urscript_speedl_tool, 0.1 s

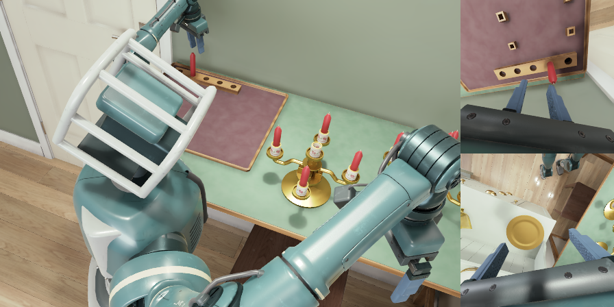R 247 567 356, 0 100 0, -20 0 98, 110. L -78 873 1379, 14 99 10, -66 2 75, 36. Base. Camera 1040, 3 71 70, 100 -4 0

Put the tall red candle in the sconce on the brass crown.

speedl(in_tool([0.000, 0.000, 0.000, 0.00, 0.00, 0.00]), a=5) # right
rq_move(0) # right
speedl(in_tool([-0.003, 0.084, 0.059, 0.00, 0.00, 0.00]), a=5) # left
rq_move(171) # left
set_base([0.000, 0.000, 0.00])
